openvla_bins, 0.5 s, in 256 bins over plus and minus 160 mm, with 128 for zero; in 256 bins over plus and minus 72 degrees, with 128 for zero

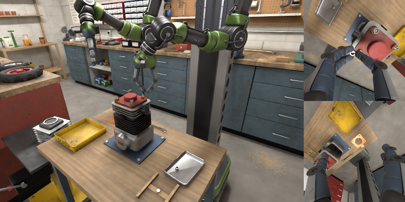R -276 -208 826, 4 90 44, -28 -41 87, 126, tips 0 -75 146, 12 74 147, -12 74 147. L -23 -52 720, 3 92 40, -99 -3 15, 2, tips 0 9 145, 12 -10 146, -12 -9 146. Base. Camera 549, -4 -90 -44

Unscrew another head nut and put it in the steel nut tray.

128 128 128 128 128 128 255 128 128 128 128 128 128 128 128 128 177 195 113 129 101 114 0 128 128 128 128 129 127 128 128 128 128 128 128
